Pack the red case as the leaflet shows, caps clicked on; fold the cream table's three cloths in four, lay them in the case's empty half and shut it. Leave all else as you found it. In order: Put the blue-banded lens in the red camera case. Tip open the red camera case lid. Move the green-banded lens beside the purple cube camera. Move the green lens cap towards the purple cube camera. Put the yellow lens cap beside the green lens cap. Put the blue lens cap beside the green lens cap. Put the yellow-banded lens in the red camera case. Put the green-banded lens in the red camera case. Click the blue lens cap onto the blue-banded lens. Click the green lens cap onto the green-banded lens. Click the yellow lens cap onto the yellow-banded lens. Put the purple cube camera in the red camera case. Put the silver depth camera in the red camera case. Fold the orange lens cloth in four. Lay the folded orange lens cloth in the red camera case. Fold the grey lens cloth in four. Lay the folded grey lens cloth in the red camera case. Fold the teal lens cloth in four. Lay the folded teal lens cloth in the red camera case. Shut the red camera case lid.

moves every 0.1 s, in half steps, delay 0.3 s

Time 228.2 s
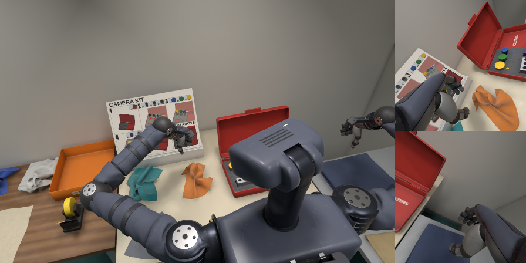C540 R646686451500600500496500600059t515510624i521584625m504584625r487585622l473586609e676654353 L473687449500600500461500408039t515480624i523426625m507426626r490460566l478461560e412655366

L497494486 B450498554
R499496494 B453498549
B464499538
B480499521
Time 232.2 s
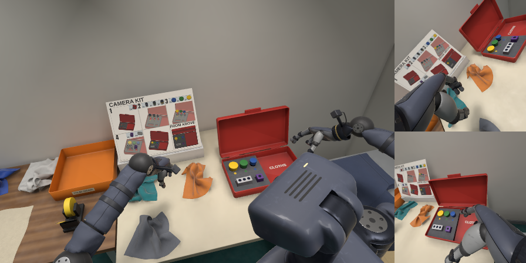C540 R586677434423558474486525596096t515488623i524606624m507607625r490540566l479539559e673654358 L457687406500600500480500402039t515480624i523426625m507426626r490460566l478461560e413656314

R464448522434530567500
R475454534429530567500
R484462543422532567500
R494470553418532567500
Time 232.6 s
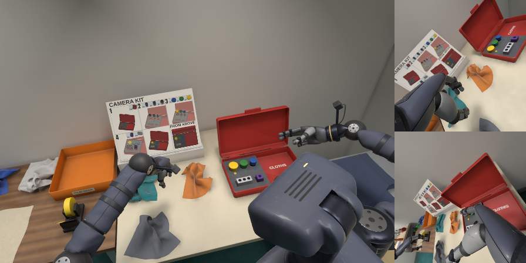C540 R574664436402502479483557581096t515488623i524606624m507607625r490540566l479539559e672654361 L457687406500600500480500402039t515480624i523426625m507426626r490460566l478461560e413656314

R499478562413534567500
R499486571410536569500
R496494573405536572500
R490508571400534572500
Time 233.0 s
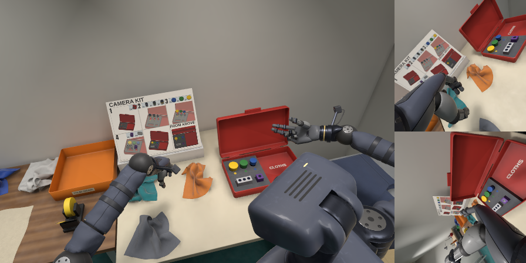C540 R572654448414452517463582544096t515488623i524606624m507607625r490540566l479539559e671655365 L457687406500600500480500402039t515480624i523426625m507426626r490460566l478461560e413656314

R482520564396534572500
R474536548394532568500
R465550528392530565500
R455562506393530559500
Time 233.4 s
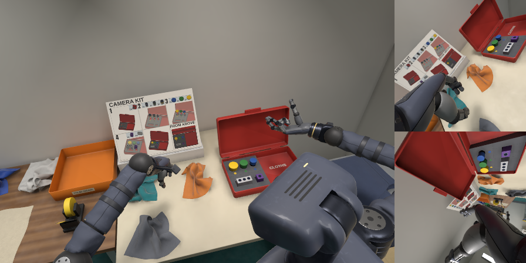C540 R572654463449446567431573506096t515488623i524606624m507607625r490540566l479539559e668656371 L457687406500600500480500402039t515480624i523426625m507426626r490460566l478461560e413655314

R447566485396528551500
R443566465399526545500
R443558449404526538500
R444552435409524529500
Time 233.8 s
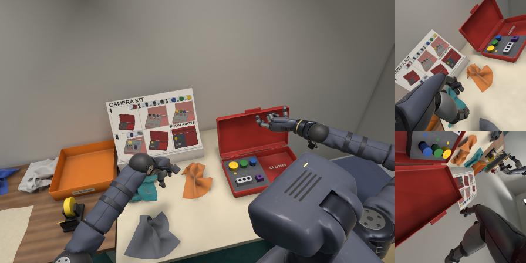C540 R565669471486510599403519485096t515488623i524606624m507607625r490540566l479539559e659658384 L457687406500600500480500402039t515480624i523426625m507426626r490460566l478461560e413655314

R447544426416522520500
R453536421423520514500
R460528422430518508500
R466520423438516504500
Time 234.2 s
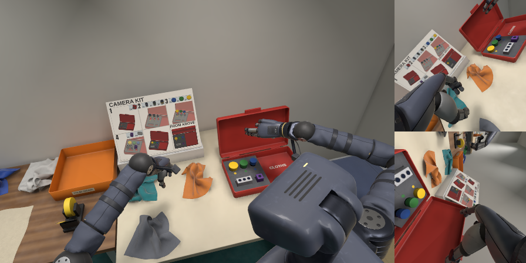C540 R553683458493570571401488502096t515488623i524606624m507607625r490540566l479539559e651659392 L457687406500600500480500402039t515480624i523426625m507426626r490460566l478461560e413655314

R473514428447514499500
R479508436455510497500
R484504445462508498500
R490502456469508496500
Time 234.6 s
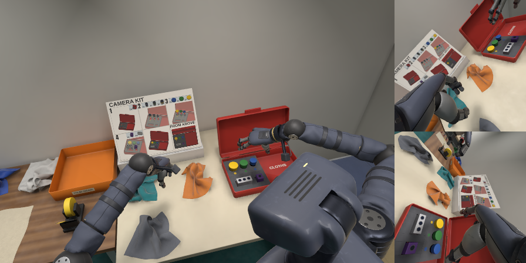C540 R545690440495595530403489521096t515488623i524606624m507607625r490540566l479539559e645659398 L457687406500600500480500402039t515480624i523426625m507426626r490460566l478461560e413655314

R493502465478506496500
R496500480487504498500
R497500490493500499500
R500500496497500499500
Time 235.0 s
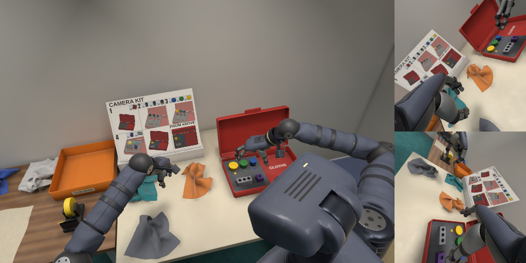C540 R542691428499600504405498530096t515488623i524606624m507607625r490540566l479539559e641659400 L457687406500600500480500402039t515480624i523426625m507426626r490460566l478461560e413655314

hold
hold
hold
R489504506500498500500t500503501i500498501m500498501 L503506505500504500500i500501500
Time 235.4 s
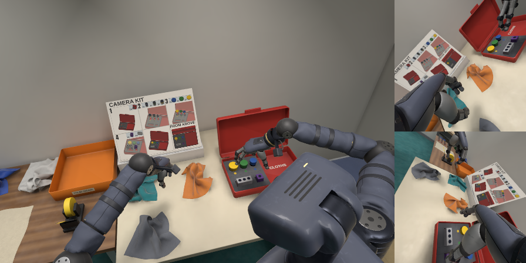C540 R542692425500600500405500531096t515488623i524606624m507607625r490540566l479539559e641659401 L457687406500600500480500402039t515480624i523426625m507426626r490460566l478461560e413656314

R479508511500494500500t500510503i500495502m500494501r500500498l500500499 L506514511500510500500t500499500m500501500
R470514516500492500500t500502501i500498501m500498501r500500499l500500501 L509522513500514500500
R463516520500490500500t500513503i500493502m500492500r500500498l500500499 L511526517500516500500
R461518521500490500500t500501500i500499500m500499499r500500501l500500501e461504521 L512528518500518500500t501494499i500503499m500503499r500500499l500500499
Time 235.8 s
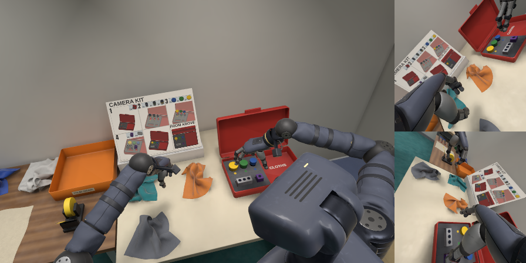C540 R540692426500600500404500529096t515491624i524604625m507604626r490540566l479539559e639659402 L457688407500600500477500403039t515480624i523426625m507426626r490460566l478461560e414656315

R462518518500490500500t500502499i500497499m500497499e465500519 L510528519500518500500t500499500i500501500m500501500r500499500l501500500
R462518518500490500500i500498499m500497499e464508517 L512526518500518500500t500495499i500502500m500503499l500500499
R461516521500490500500t500501499i500497500m500495500e459512517 L511526517500518500500t500500501m500501500r500500501l501500500
R461516521501490502500t500504500i500495500m500495500e458510516 L512524518502518499500t500496499i500502499m500503499r500500499
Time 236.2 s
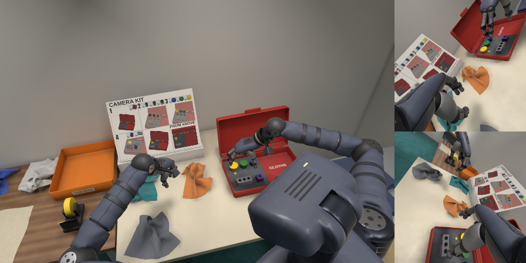C540 R532696431500600500402500522087t515497625i524599626m506600625r490540566l479539560e631660406 L460694411500600500465500407033t515477624i523428625m507429625r490460565l479461559e415659318

R462520518501490502500t500510501i500495500m500496500r500500499l500500499e462510514 L511528517500518500500t500501500i500502500m500501500r500501500
R462518518502490499500t501521501i500489501m500491500r500500497l501500497 L511526517500518500500t500496499i500502500m500502500r500500499
R461516521502490499500t500504500i500495500m500495500r500501500l501500500 L512526518500518500500t500501501m500500501r500500501
R460514519501490502500t500500499i500496500m500495500r500500501 L510526519502518499500t500498500i500501500m500501500r499500500
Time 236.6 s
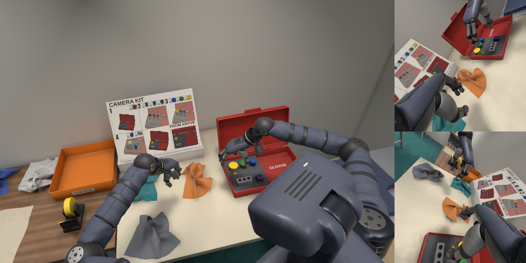C540 R523700435500600499401500514078t515501625i524593625m506594625r490540566l478539560e622662410 L462700415500600500452500412029t515474624i523430625m507431625r490460566l479461559e417662323

R462516518501490502500t499497499i500499499m500495500 L510528519500518500500t501492499i500503500m500504499r500500498l500499498
R462518518500490500500i500497499 L512526518500518500500t500498500i500501500m500502500r499500500l499500500
R463518520500490500500t500506500i500497500r500500499l500500499 L512526518501516502500t500494499i500503499m500503499r500500499l500500499
R462520518500490500500t500503500i500497500m500497500r500501500l500501500 L511528517500516500500t499504501i501500500m500499501r500500501l500500501
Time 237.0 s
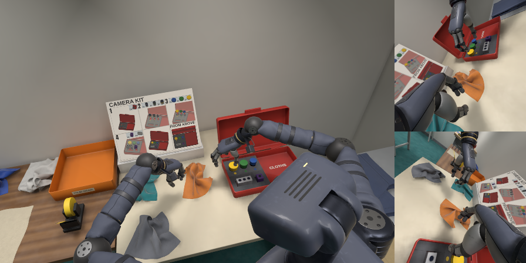C540 R515704439500600500400500506064t515508625i524587626m506587625r490540566l479539560e612665412 L464706419500600500441500420025t515472624i523432625m507432625r490460565l479461559e420666327

R464522517501492502500t500507500i500496500m500496500 L511526517500518500500t500503501i500498501
R469524514501492502500t501517498i500490500m500491499r500500498l500500498 L511528517500518500500i500500501m500500501r500500501
R473528512502494499500t500504500i500495500m500495500r500499500l500499500 L510528515500518500500t500501500i500502500
R476532511502496499500t500501500i500495500m500496500 L509530513500514500500
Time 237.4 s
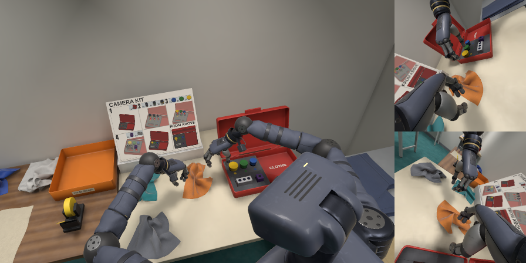C540 R507708443500600500400500499055t515512624i523583625m506582625r490541566l479540559e602667414 L467711423500600500431500428023t515471624i524433625m507433625r490460565l479461559e424669333

R480534509t500503500i500497500m500497500r500500501l500500501 L506534511503510501500i500501500
R483538507t500501500m500497500 L506538506502506499500
R485540506t500505500i500497500m500497500 L502540504500502500500e506512503
R487542505t501516496i499491498m500492498r500501498l500501498 L501542502
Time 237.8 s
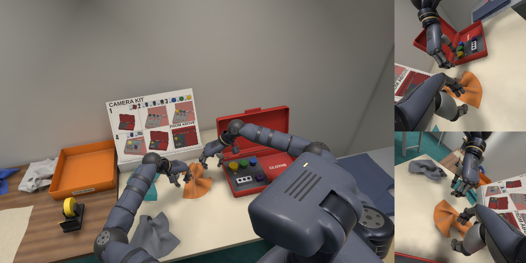C540 R502714446500600500400500496042t515519624i523576625m506576625r490540566l479539559e596669414 L469717426500600500424500435023t515472624i524434625m507434626r490460566l478461559e427672336

R488540504t500503500i500495500m500496500r500500501l501500500 L500542500
R490532503i500497501m500497501r500500501 L502534499
R492520502t500501500i500499500m500499500r500499500e490504498 L500522500
R497510499t500497501i500499500m500499500r500500501l500500501e494500501 L500510500
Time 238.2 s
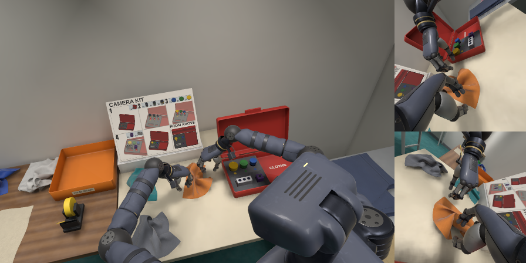C540 R498724447500600500400500496022t516531622i523568624m506569624r490541565l478540558e591675412 L469727426500600500423500437023t515472624i524434625m507434626r490460566l478461559e429676337

R500502500t500506499i500496499m500496499r500500499l500500499e498500501
Rt499497501i501502501m500501501r500500501l500500501e501496502
Rt500497501i501501501m500501501
Rl500500501
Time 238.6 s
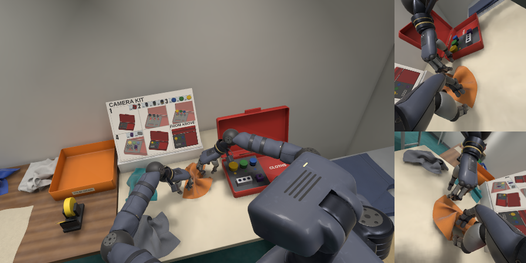C540 R497727447500600500400500496024t515528624i523567625m506568624r490540566l479539559e590675412 L469730426500600500423500437023t515472624i524434625m507434626r490460566l478461559e430678337

hold
Rt500499500 L500504500
L500510500
L500518500
L499522498
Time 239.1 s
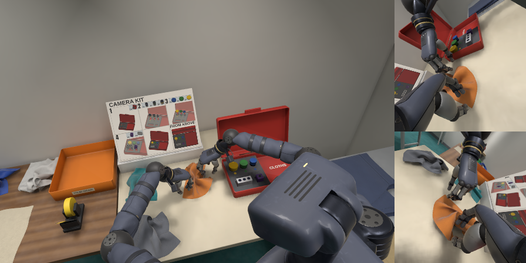C540 R497727447500600500400500496028t515526625i524568626m506569625r490540567l479539560e590675412 L469730426500600500423500437023t515472624i524434625m507434626r490460566l478461559e430678337

L501524497
L502522499
L500516500
L500510500
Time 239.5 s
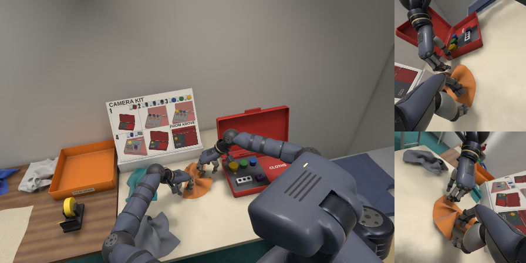C540 R497726447500600500400500496028t515525624i524568626m506569625r490540567l479539560e590675412 L469734426500600500423500437023t515472624i524434625m507434626r490460566l478461559e430680337

hold
hold
L500500500
hold
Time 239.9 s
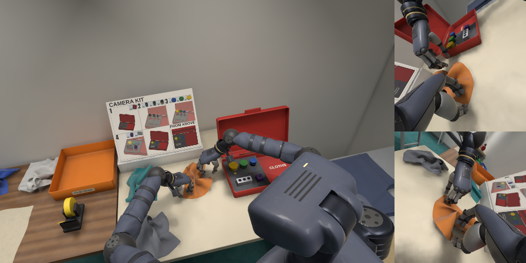C540 R497726447500600500400500496028t515525624i524568626m506569625r490540567l479539560e590675412 L469737426500600500423500437023t515472624i524434625m507434626r490460566l478461559e431681337

hold
L500502500
L500504500
hold
L502502499
L502502499
L500504500
